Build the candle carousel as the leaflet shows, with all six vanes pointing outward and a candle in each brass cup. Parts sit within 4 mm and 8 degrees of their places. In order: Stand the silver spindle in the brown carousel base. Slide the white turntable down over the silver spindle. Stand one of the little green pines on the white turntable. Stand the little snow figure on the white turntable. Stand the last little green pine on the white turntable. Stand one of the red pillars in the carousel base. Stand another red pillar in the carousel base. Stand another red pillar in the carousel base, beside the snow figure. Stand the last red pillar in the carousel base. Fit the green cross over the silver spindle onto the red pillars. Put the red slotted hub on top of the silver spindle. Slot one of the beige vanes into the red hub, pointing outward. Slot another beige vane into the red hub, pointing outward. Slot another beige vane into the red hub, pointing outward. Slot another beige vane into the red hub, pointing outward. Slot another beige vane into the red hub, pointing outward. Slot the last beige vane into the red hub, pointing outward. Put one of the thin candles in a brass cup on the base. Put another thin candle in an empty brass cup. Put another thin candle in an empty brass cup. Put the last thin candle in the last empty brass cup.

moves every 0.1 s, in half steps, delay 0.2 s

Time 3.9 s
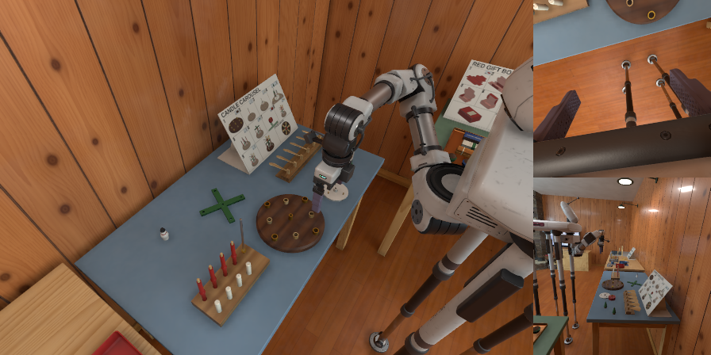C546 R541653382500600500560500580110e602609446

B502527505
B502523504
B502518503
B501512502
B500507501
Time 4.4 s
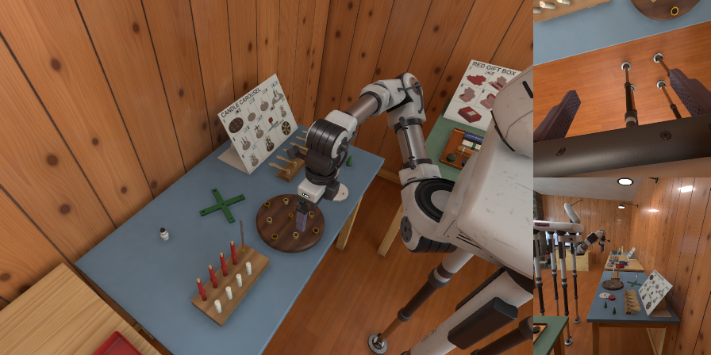C546 R531653370500600500559500581110e592609435

hold
hold
hold
hold
hold
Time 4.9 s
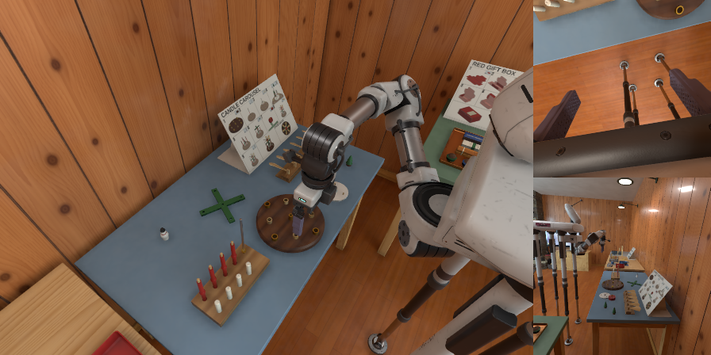C546 R530653369500600499559501581110e591609434

E499500
E484500
E456500
E425501
E405501
E406501
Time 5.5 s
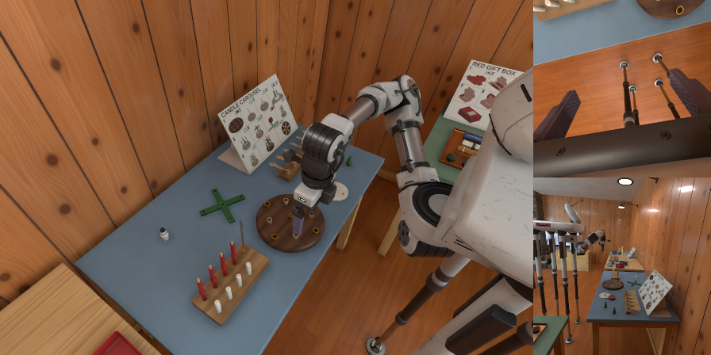C546 R530653368500600499559501581110e591609434

E430501
hold
hold
hold
hold
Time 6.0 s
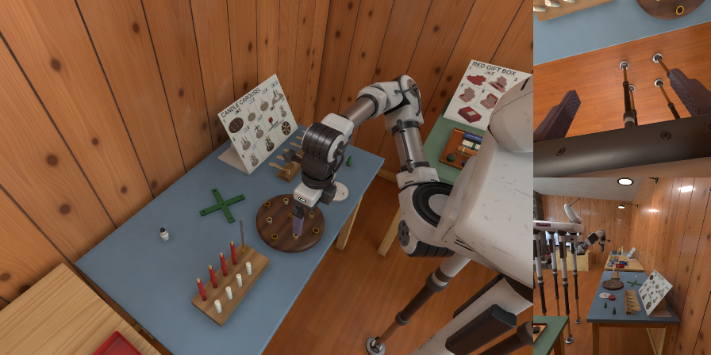C546 R530653368500600499559501581110e591609434

hold
hold
R480502514500500500460
R457508527500500500460
R434524541497500500460
R419542549
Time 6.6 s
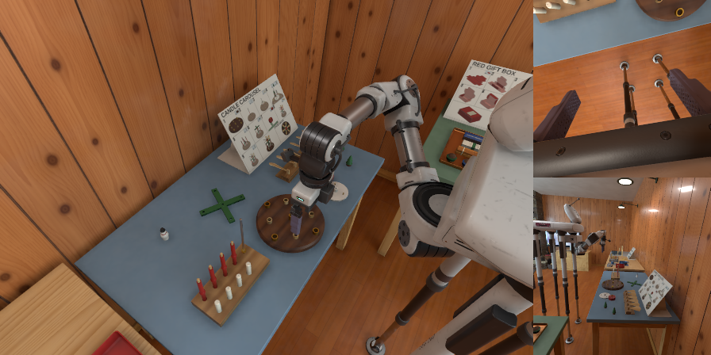C546 R527654371500600499559501581110e589610434

R409556555497500500460e459532509
R405564557499500501460
R405568560499498501463
R406570558497498503500
R409572555
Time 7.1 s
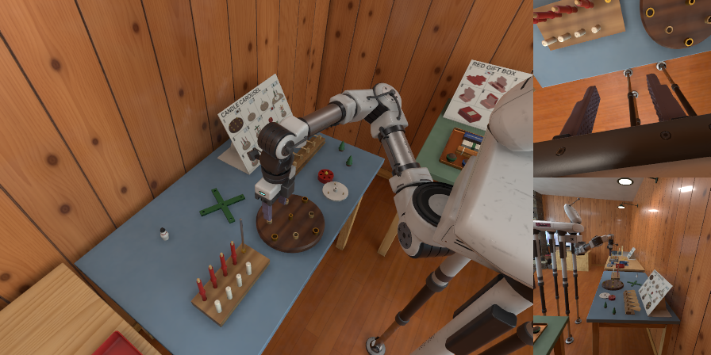C546 R502669386501600496558503581037e578619436

R416572551499500501500
R429566542499500501500
R447558534499500501500
R468548519
R486538508
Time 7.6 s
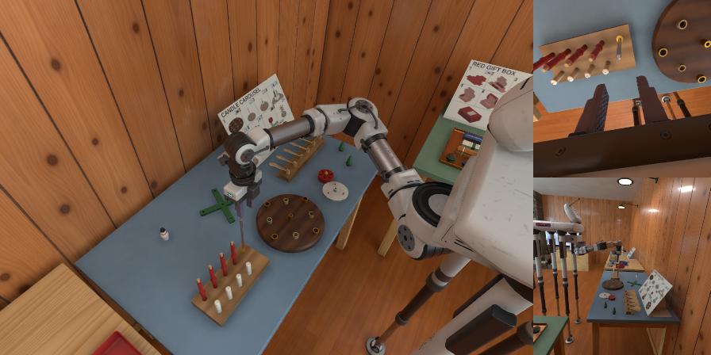C546 R485685396501600494558505581036e567630437

R496522501
hold
R500502500
hold
hold
hold
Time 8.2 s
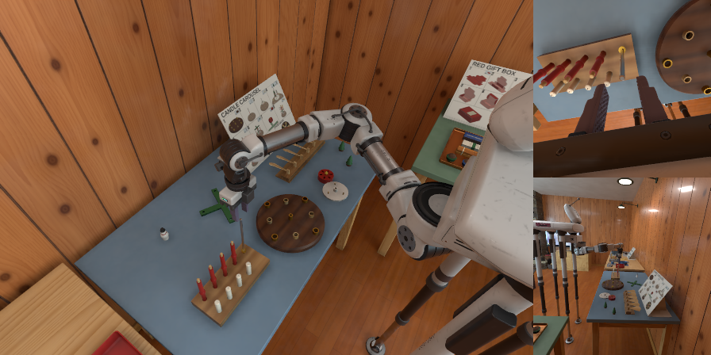C546 R484689397500600494558505581036e566633437

R499520499499500499500
R497542497499502499500
R497556497
R500554497
R501546499
R501538501
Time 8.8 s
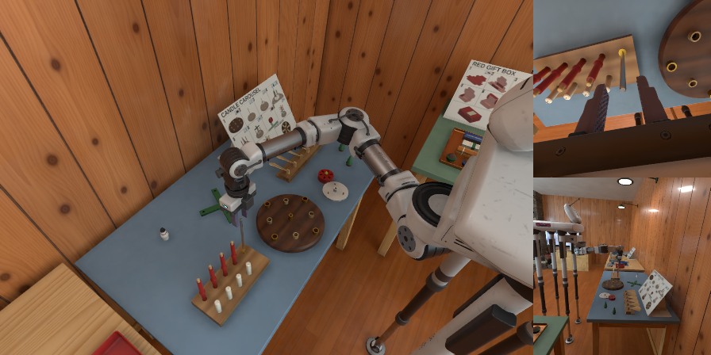C546 R484699397501600494559505581036e565638437

R500522500
hold
hold
R500500500499500499464
hold
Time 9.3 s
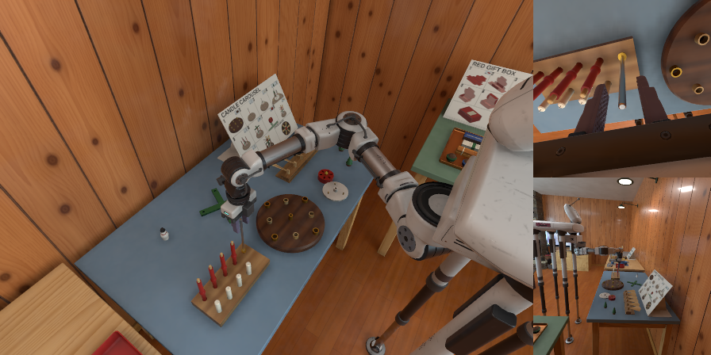C546 R484704396501600494559505581036e565640438

hold
hold
hold
hold
hold
